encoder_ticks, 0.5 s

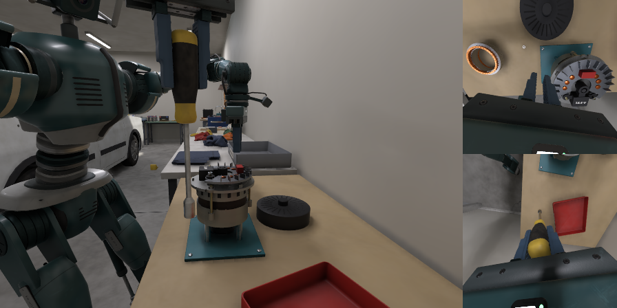R joints 115 49 -93 92 -72 104 -87, 468 -261 363, 0 2 -100, 75 66 1, 29. L joints 110 34 -111 103 -76 78 69, 449 128 216, 0 0 -100, 7 -100 0, 14. Torso joints 404. Base. Camera 588 -521 327, -23 95 -19, 97 24 0
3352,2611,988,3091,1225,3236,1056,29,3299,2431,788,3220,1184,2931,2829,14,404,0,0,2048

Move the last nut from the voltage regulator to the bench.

3353,2610,989,3090,1226,3237,1056,0,3272,2218,898,3131,1208,2986,2313,14,403,0,0,2048
